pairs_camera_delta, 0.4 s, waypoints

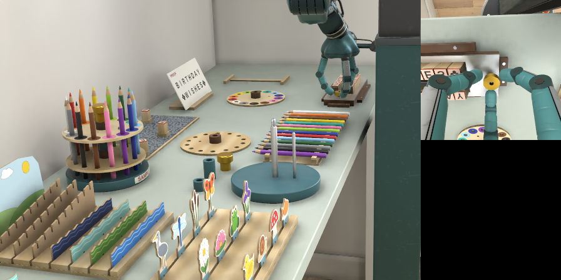R 345 -133 1865, 6 95 31, -78 24 -58, 31, tips 0 -23 152, 21 12 152, -21 12 152. Base. Camera 515, -6 -95 -31

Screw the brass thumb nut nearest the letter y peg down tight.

position x=-3 y=-9 z=-2 grip=+1 thumb thumb_x=+0 thumb_y=-1 thumb_z=+0 index index_x=+0 index_y=+0 index_z=+0 middle middle_x=+0 middle_y=+0 middle_z=+1 | base forward=+0 left=+0 turn_left=+0.0
